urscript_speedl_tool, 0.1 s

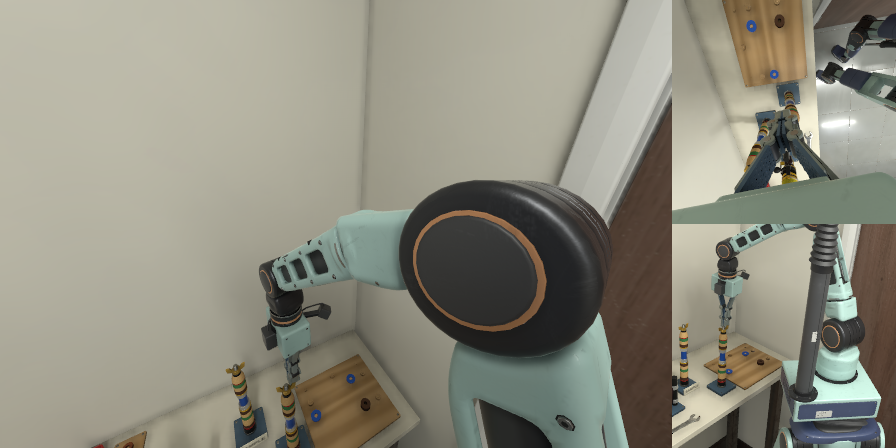R -101 526 355, 0 100 1, 57 1 -82, 0. Base. Camera 800, 0 38 93, 100 0 0

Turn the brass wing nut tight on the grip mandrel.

speedl(in_tool([-0.016, 0.094, -0.001, 0.00, 0.00, 0.00]), a=5)
rq_move(254)
set_base([0.000, 0.000, 0.00])
